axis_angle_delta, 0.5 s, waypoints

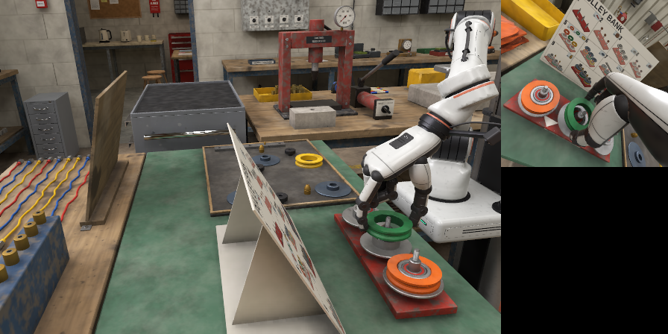R 483 435 93, 0 -1 -100, 100 -3 0, 56, tips 22 14 177, 21 119 178, 9 64 89, -14 60 80, -31 59 73. Base. Camera 854 1090 501, -12 -92 -37, -99 14 -3

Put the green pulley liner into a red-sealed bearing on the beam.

position: -0.1 0.0 -1.8; gripper: 4.1; thumb: 0.1 2.6 -0.3; index: 0.2 -2.8 -0.3; middle: 0.0 0.0 0.0; ring: 0.0 0.0 0.0; little: 0.1 0.0 0.0
base: 0.0 0.0 0.0
